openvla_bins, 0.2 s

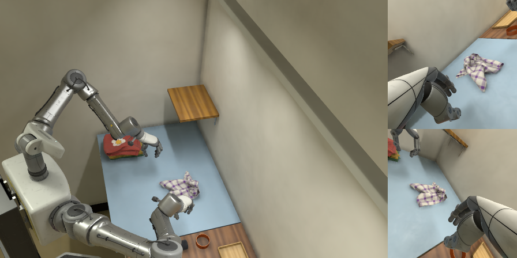R -62 392 1730, -8 73 68, 57 -53 63, 35, tips 14 25 134, 24 76 135, 7 76 135, -12 77 131. L -230 140 2010, -7 73 68, -99 3 -13, 36, tips 14 -24 134, 24 -76 135, 6 -77 135, -11 -77 131. Base. Camera 2435, 7 -73 -68

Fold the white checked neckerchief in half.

124 122 144 129 122 122 86 128 128 128 128 128 128 128 128 128 128 128 128 136 137 125 128 130 130 86 128 127 128 128 128 128 128 129 128 128 129 128 128 128 128
